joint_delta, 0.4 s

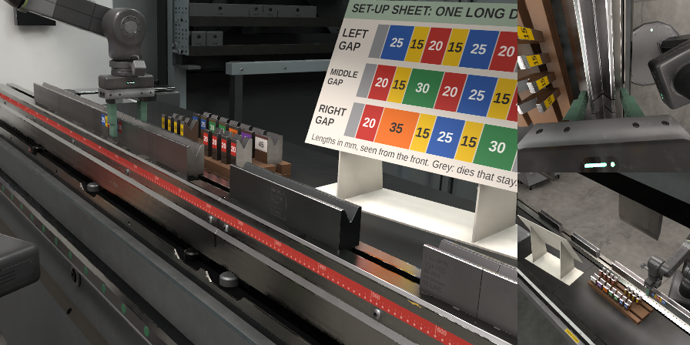R joints 27 10 98 0 72 89, 345 -222 53, 0 -1 -100, -90 43 0, 55. Torso joints 349. Base. Camera -744 -1184 339, 84 48 -25, 50 -86 3

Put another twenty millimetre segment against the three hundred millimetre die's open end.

R501474440500585499500
